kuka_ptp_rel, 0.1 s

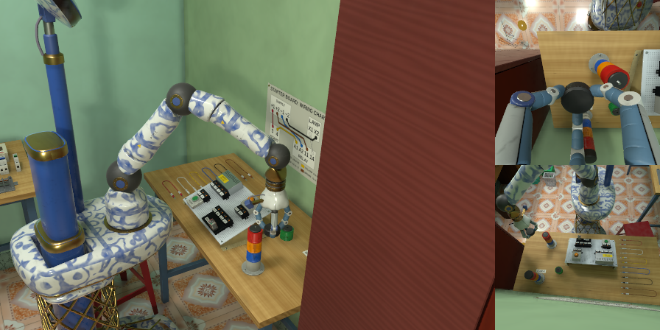R joints 38 30 -20 90 11 62 -113, 361 -394 998, 0 -1 -100, 61 79 0, 43, tips 0 -29 146, 26 15 146, -26 15 145. Torso joints 534. Base. Camera -466 -1269 1862, 56 68 -47, 79 -61 4

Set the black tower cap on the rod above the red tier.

PTP_REL {A1 -0.27, A2 -1.38, A3 0.77, A4 0.62, A5 -1.11, A6 0.60, A7 -2.83}
GRIP(28.3)
